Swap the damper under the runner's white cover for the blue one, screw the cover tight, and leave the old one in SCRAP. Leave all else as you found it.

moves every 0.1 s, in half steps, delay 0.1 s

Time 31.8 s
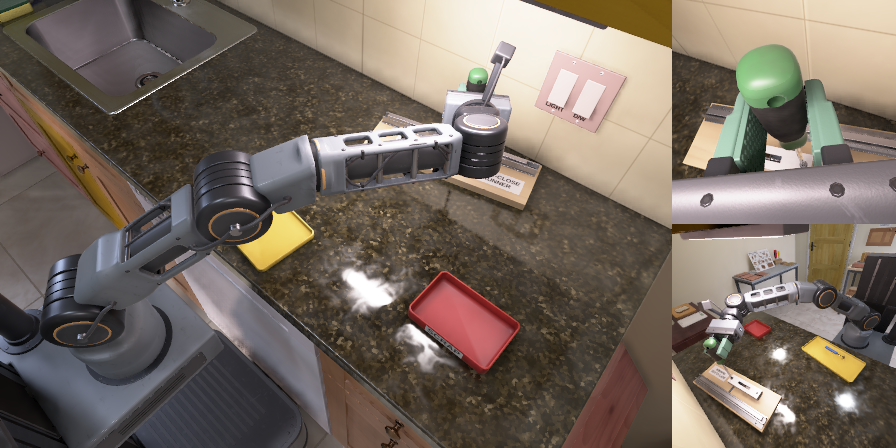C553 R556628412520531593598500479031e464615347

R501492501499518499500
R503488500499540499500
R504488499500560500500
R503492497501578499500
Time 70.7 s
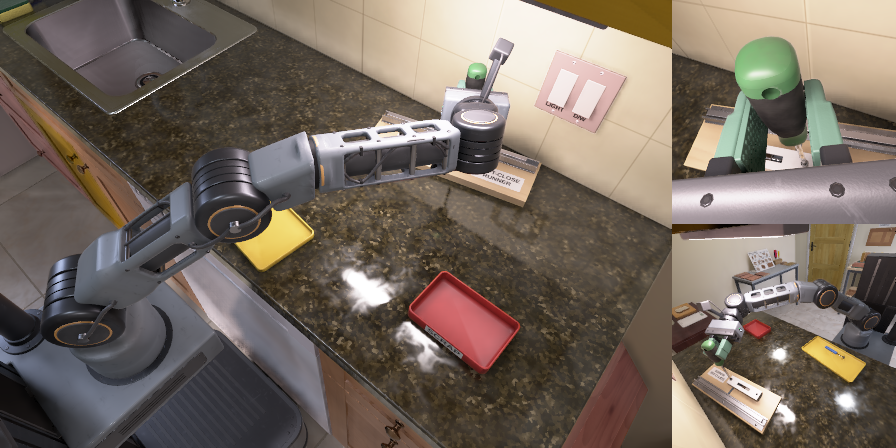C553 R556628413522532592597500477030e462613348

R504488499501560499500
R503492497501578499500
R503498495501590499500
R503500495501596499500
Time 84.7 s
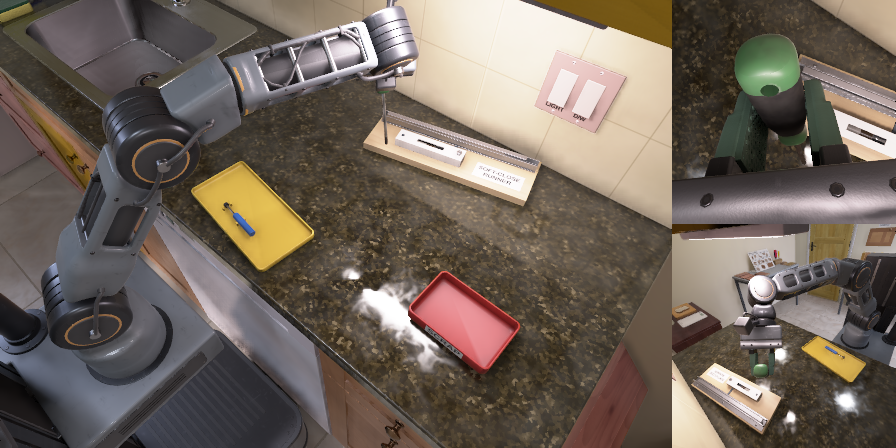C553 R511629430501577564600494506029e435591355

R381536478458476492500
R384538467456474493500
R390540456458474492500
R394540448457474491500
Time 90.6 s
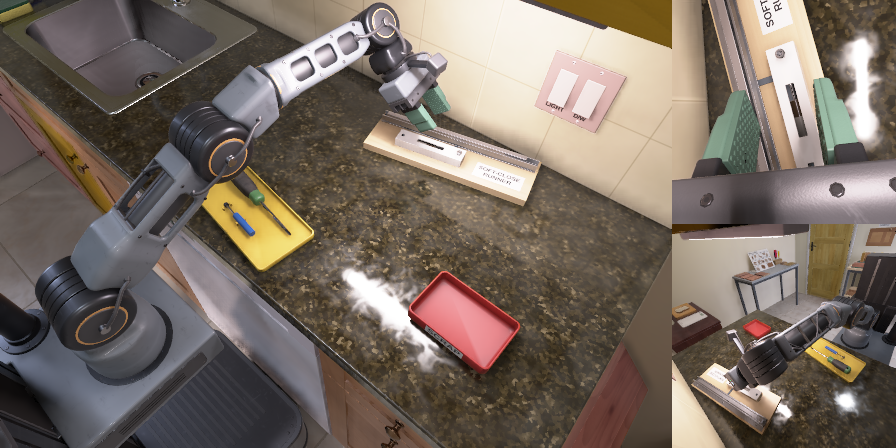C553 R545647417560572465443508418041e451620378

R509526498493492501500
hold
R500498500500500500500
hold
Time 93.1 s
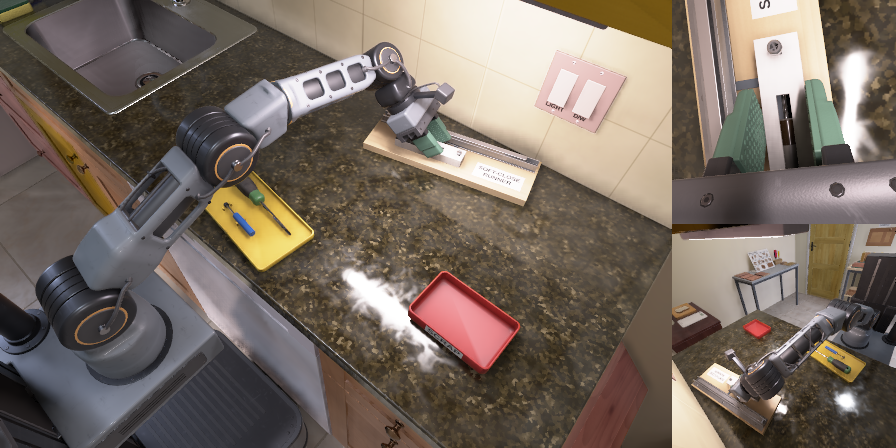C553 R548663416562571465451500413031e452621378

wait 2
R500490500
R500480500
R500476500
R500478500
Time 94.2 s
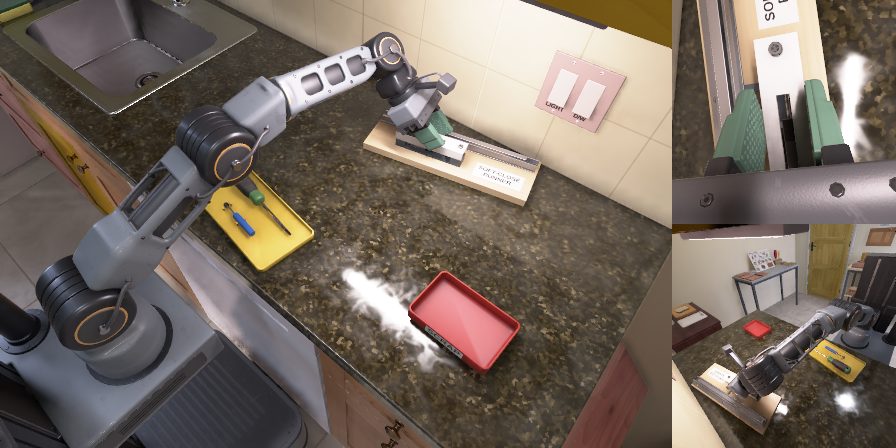C553 R548658416561571465451500413031e452621378

R490484471
R477490451
R464506436
R460522434
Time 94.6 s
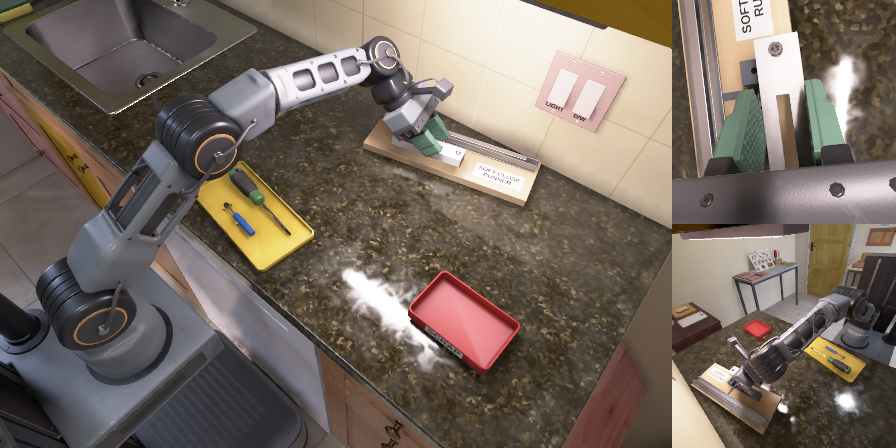C553 R543657406562571465451500413031e446607371

R463534447
R477540472
R493536490
R501532499
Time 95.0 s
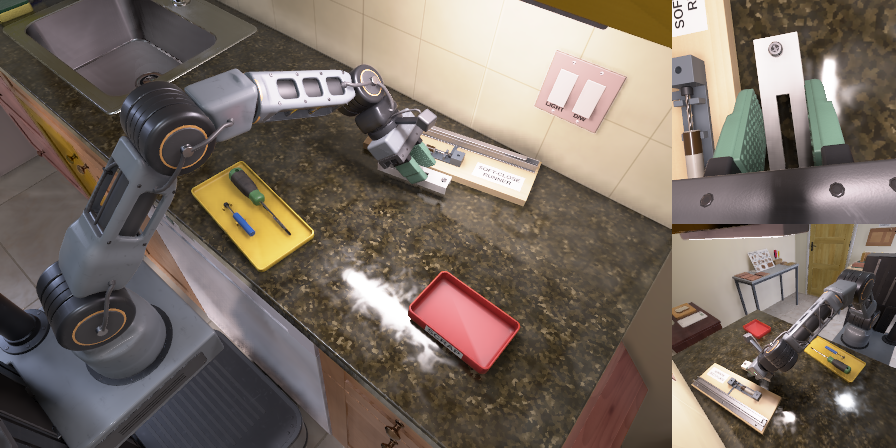C553 R538664398562571465451500413031e443602367

R500528500
hold
R500504500
hold
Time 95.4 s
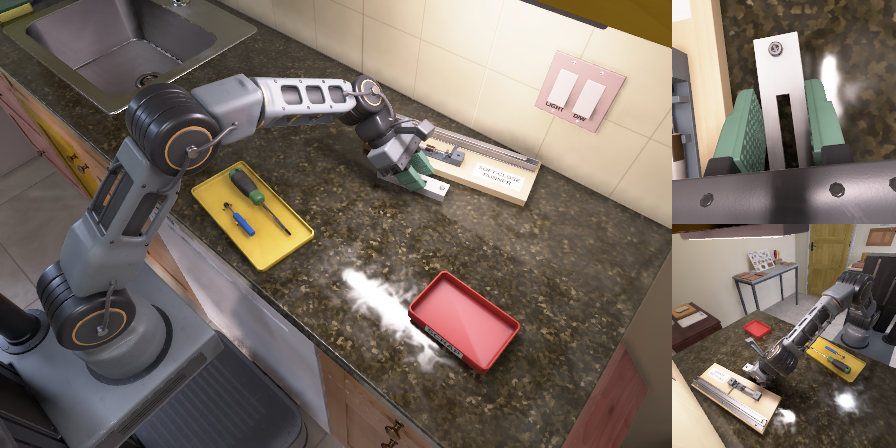C553 R538668398562571465451500413031e444602367

R500502500
R500502500500500500511
hold
hold
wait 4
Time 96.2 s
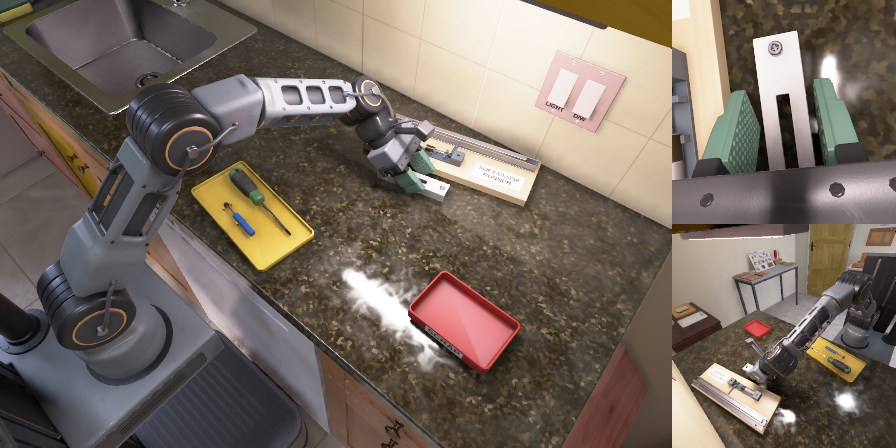C553 R538668398562571465451500413042e444603367

hold
R500484500
R501466501
R505450512501500501500
R510444526
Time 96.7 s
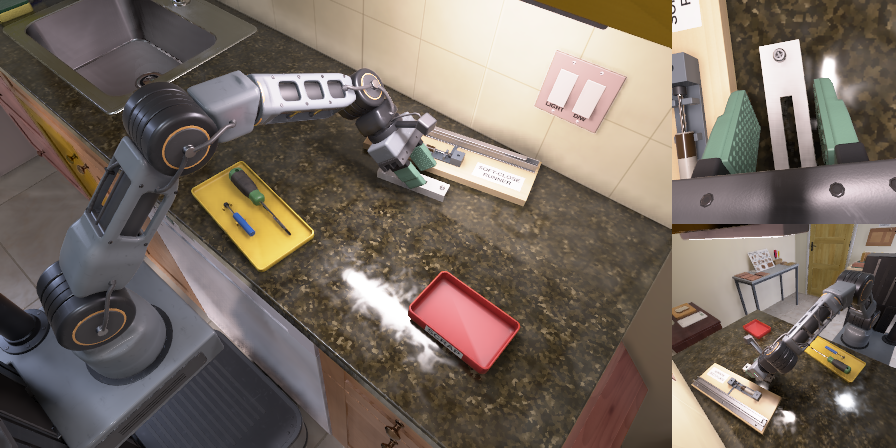C553 R538663399561571465451500413042e443602367

R519452548503502503500
R525464566503502506500
R517472570503500506500
R505476560504500507500
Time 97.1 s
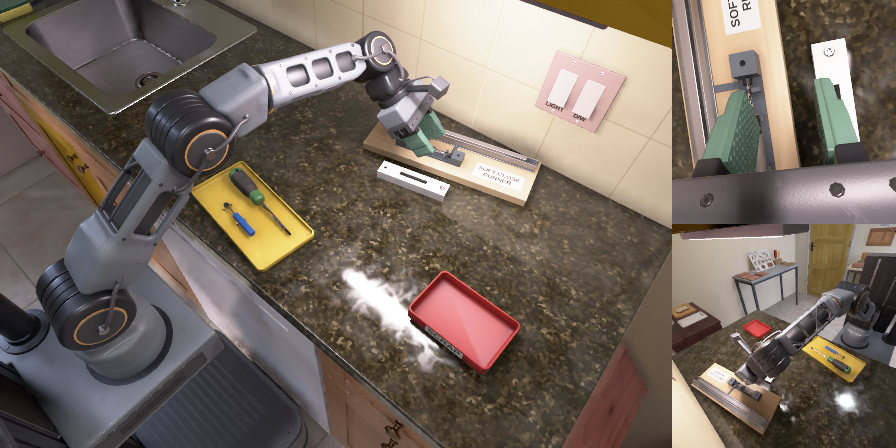C553 R542653411559574466450500413042e447608372

R499498541504498504500
R500524524503498503500
R499520511
hold
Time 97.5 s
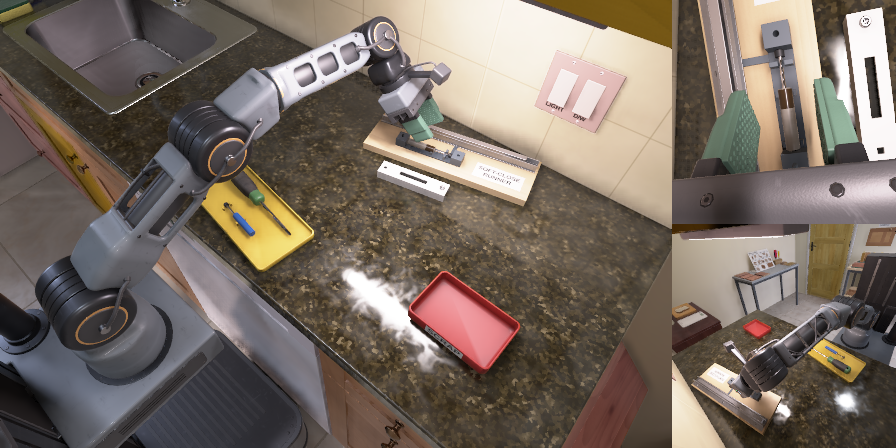C553 R542655419556577468451500413042e451619378

hold
hold
R501524499500498500494
R501546499
R503544500
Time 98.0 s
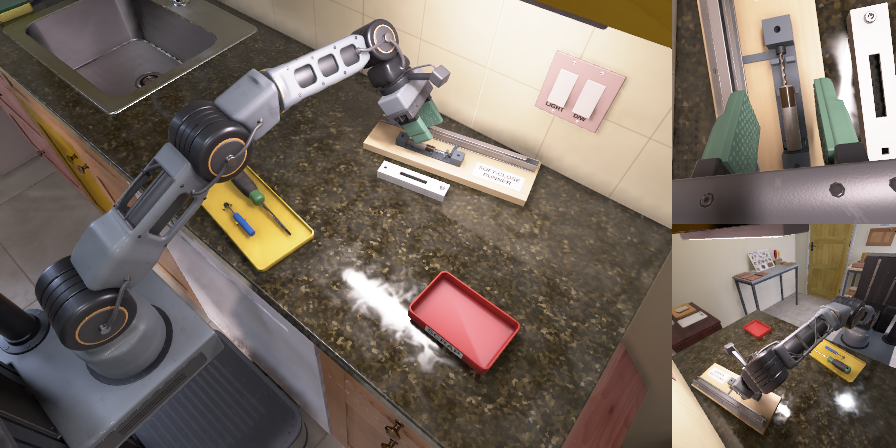C553 R542657419556576469451500413042e450618378

R500530500500500500494
R500514500
R500504500500500500494
hold
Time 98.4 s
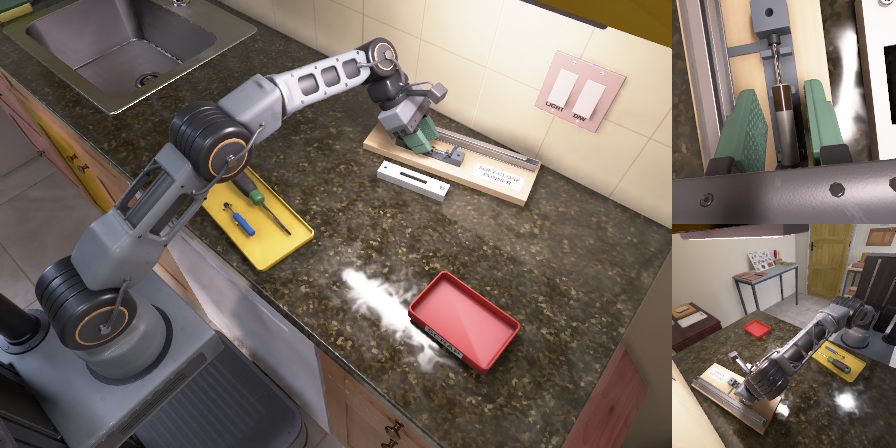C553 R542664419556576469451500413030e451619378

R500500500500500500497
R500498500500500500494
R500498500500500500494
R500500500500500500494
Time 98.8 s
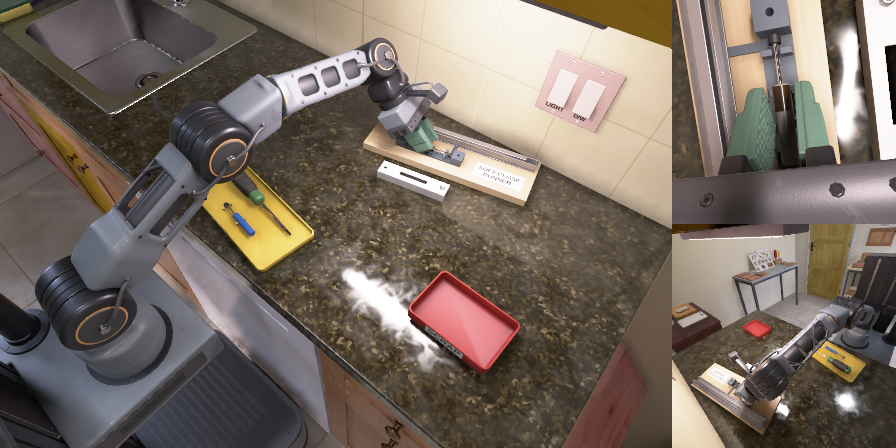C553 R542664419556576469451500413018e451619378

R500500500500500500495
R500500500500500500496
hold
R500500500500500500496
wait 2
R500490500
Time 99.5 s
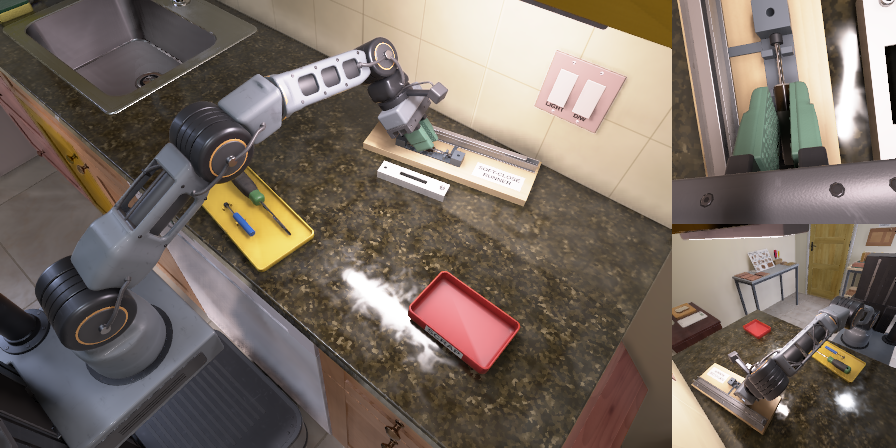C553 R542664419556576469451500413012e451619378

R500480500
R499476499
R499478499
R500486500
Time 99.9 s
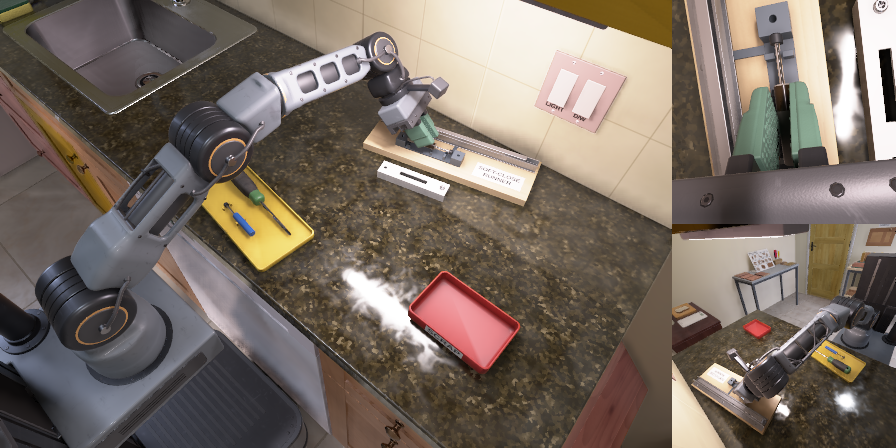C553 R542660419556576469451500413012e450619378

hold
hold
hold
R507474483501502499500
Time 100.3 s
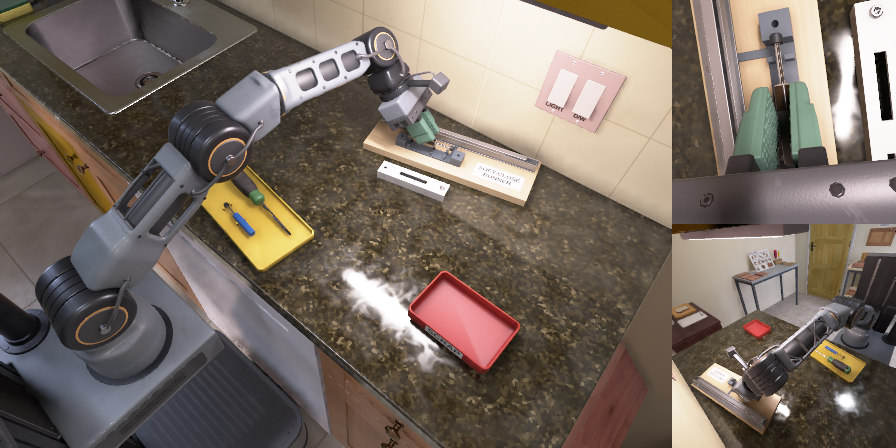C553 R542659419556576469451500413012e450618378

R515450463503506497500
R525446426504512496500
R532454398503518495500
R532466380503520495500
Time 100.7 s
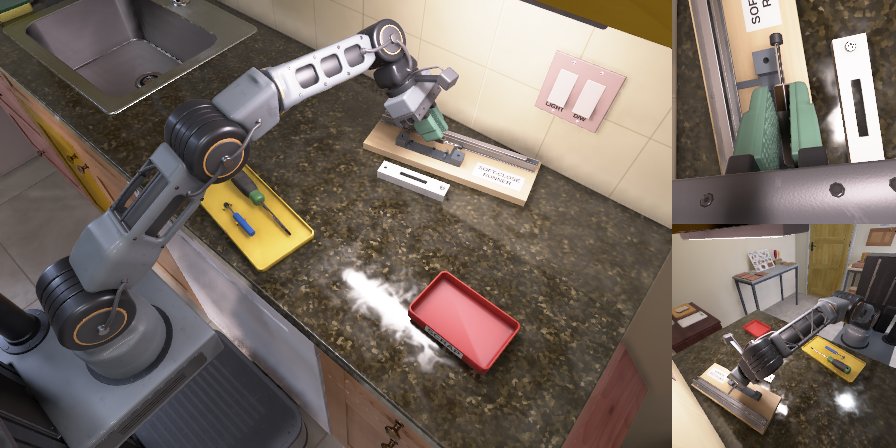C553 R545650410556576467447503415012e451614374

R528478375502522496500
R521490371500522497500
R514502369500522497500
R504510370499522499500
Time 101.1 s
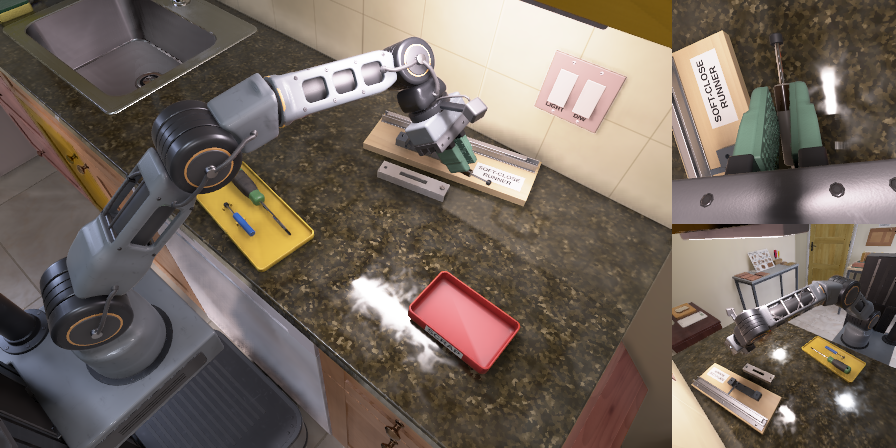C553 R552645379552575459433506426012e450604359

R496518372499520501500
R488524373498520504500
R481528374498522504500
R475534383500520506500
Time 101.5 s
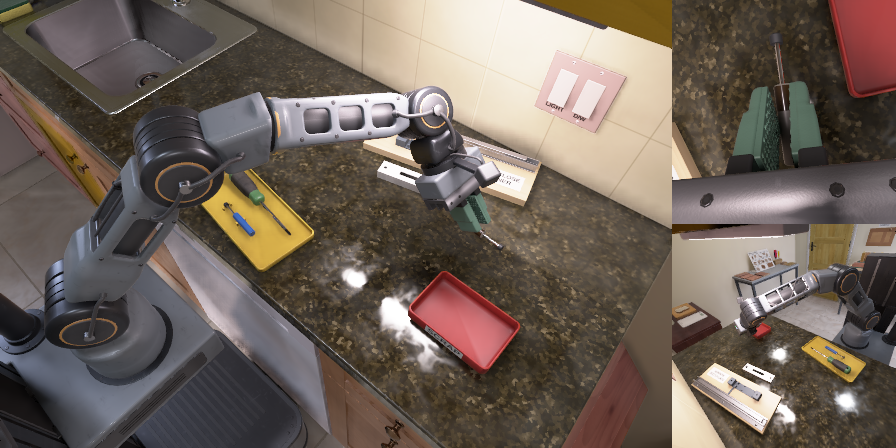C553 R551649354545575452423505436012e449599350

R469536394498518507500
R472530418498516507500
R479522444498512504500
R489512472
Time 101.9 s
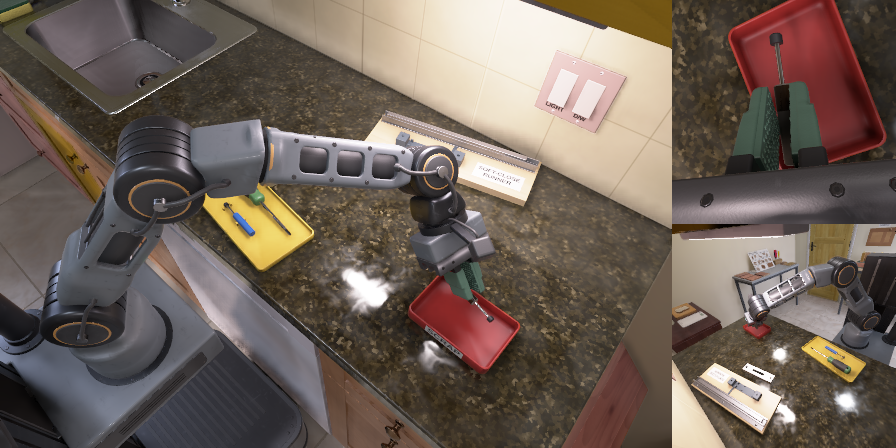C553 R545656330535576445415501448012e447596342

hold
hold
hold
hold
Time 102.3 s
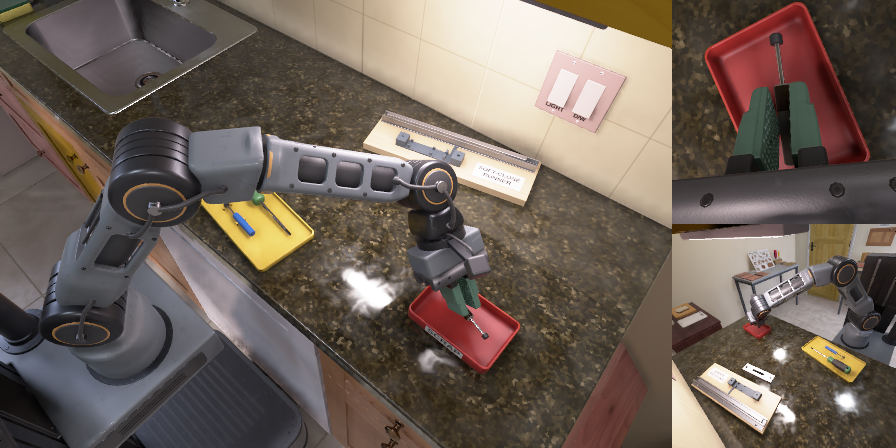C553 R543658327533576444414500450012e447595341

hold
R501518501
R504536504
R504540504
R500534503
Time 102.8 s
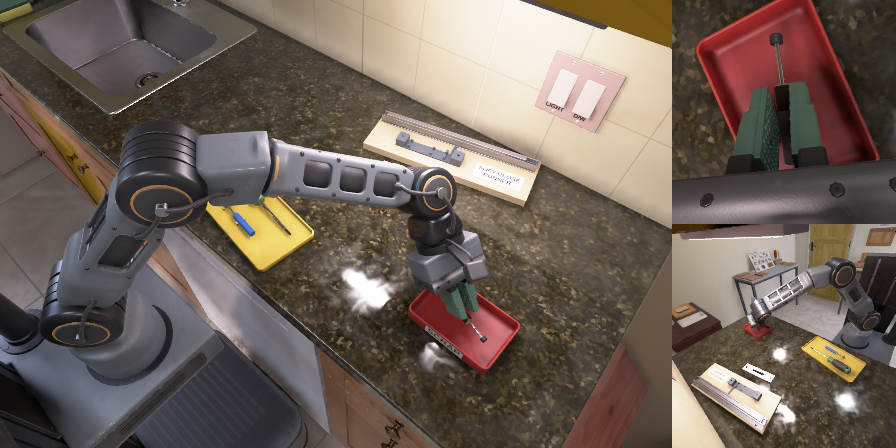C553 R544663327533576444414500450012e448597342

R499526501
R500518500
R500510500
hold
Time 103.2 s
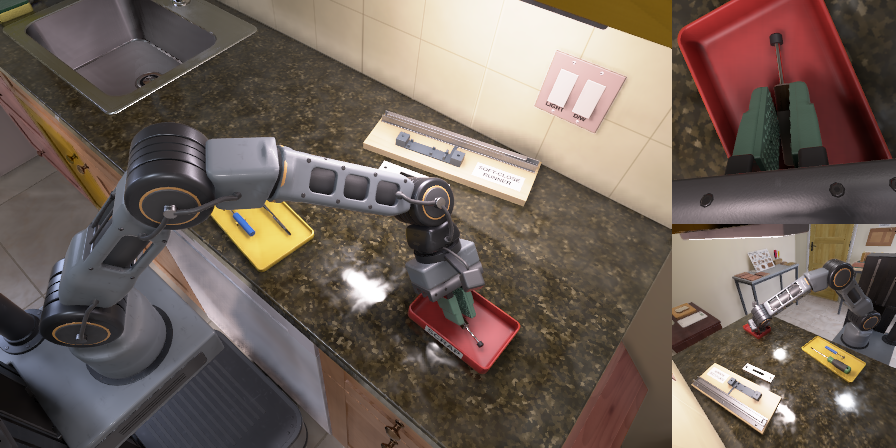C553 R544668328533576444414501449012e450598342

hold
R500504500501502501511
hold
hold
hold
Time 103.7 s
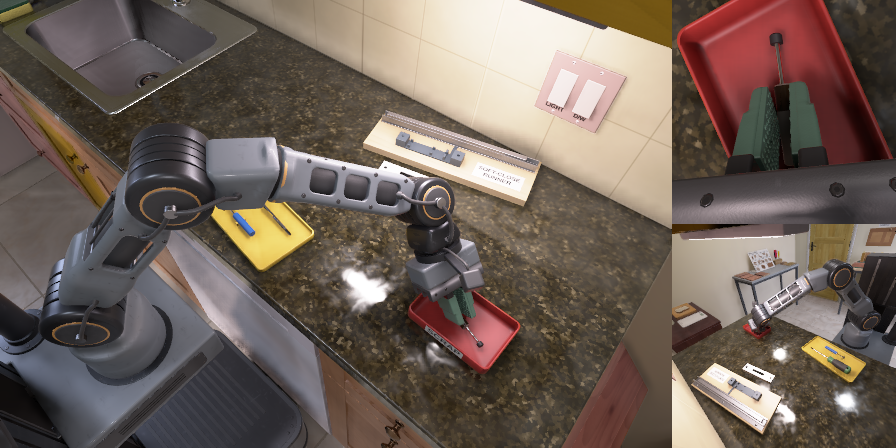C553 R544668328532576444413500450012e450598342

hold
hold
hold
hold
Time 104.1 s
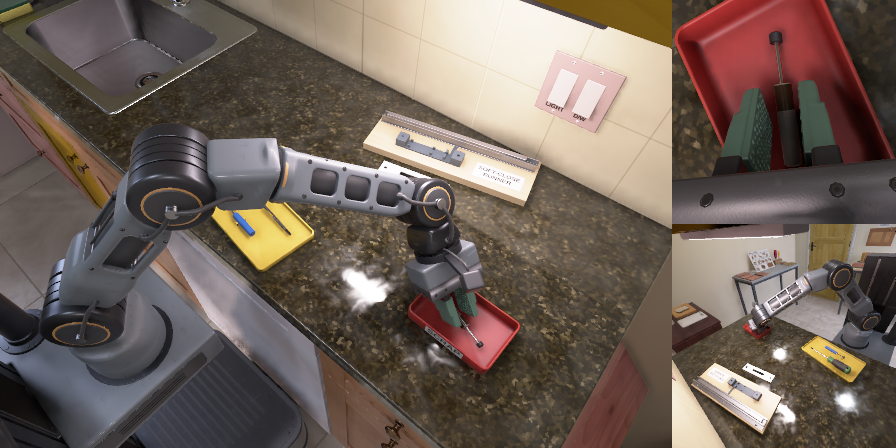C553 R544668328532577444413500450023e450598342

R499482499
R499462499
R493446504504504496500
R481442509512514495500
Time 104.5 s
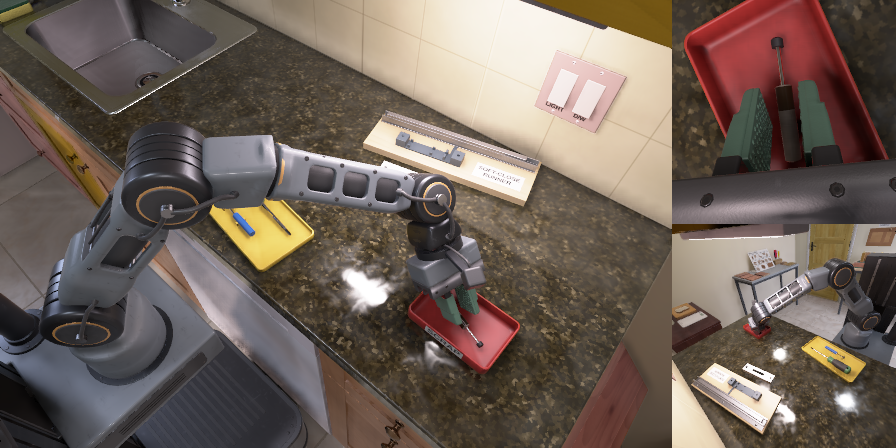C553 R543663327532577445413501451023e447596342

R461448519523530490500
R445464528533544486500
R437480535539552487500
R436492536537556488500
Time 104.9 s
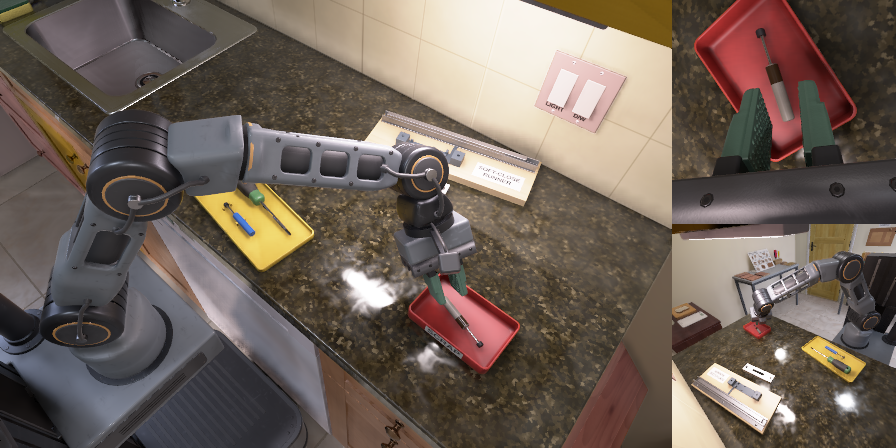C553 R534653332526584453404516476023e439590341

R434498535536558489500
R433500536536558492500
R434502538534558496500
R434506538531560499500
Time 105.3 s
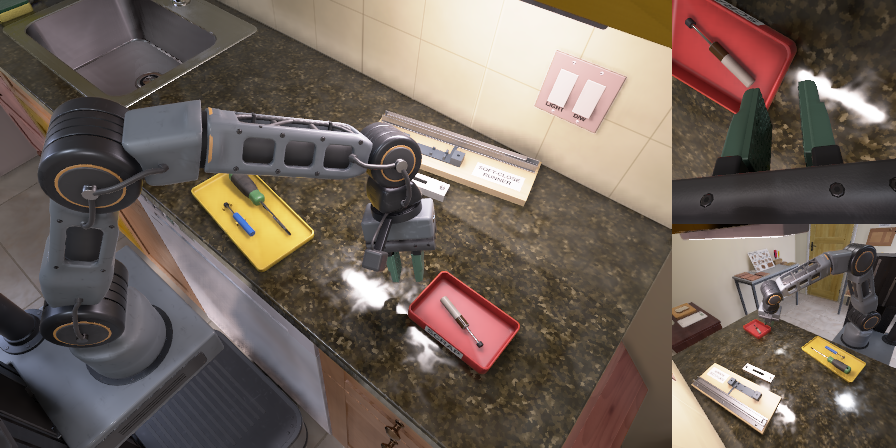C553 R519652340516593468406524525023e430585340

R431506537530562503500
R430504539528562504500
R430502539527562506500
R430500539525564510500
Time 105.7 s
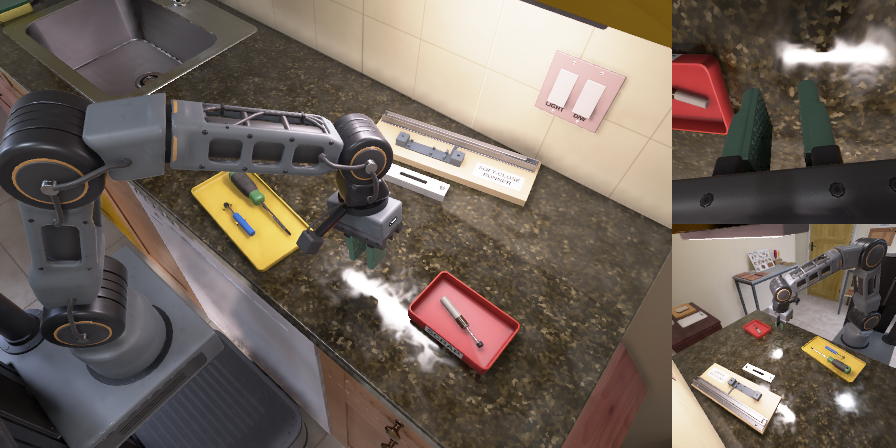C553 R506653348505598482425515564023e423583339

R430500539523564514500
R428498540522564515500
R427496539519562518500
R427494539517562522500
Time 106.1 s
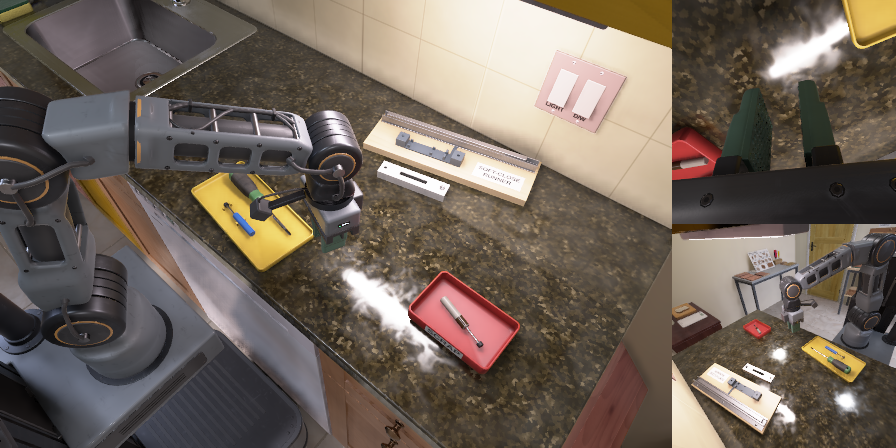C553 R489652358491600502469495595023e413580337

R427494539516562526500
R427494539515560529500
R429494537512560532500
R430492539509558534500
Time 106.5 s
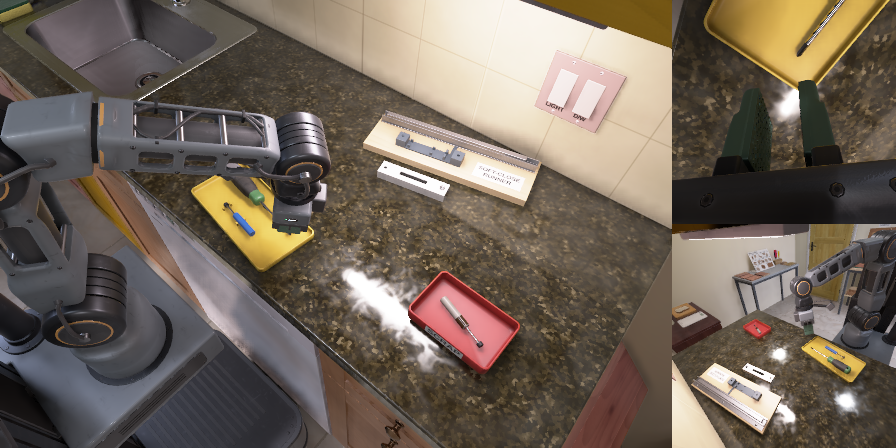C553 R475651365479596519511483598023e406579335

R430494539509556537500
R431498537509556540500
R437510535508552541500
R443522532505546541500
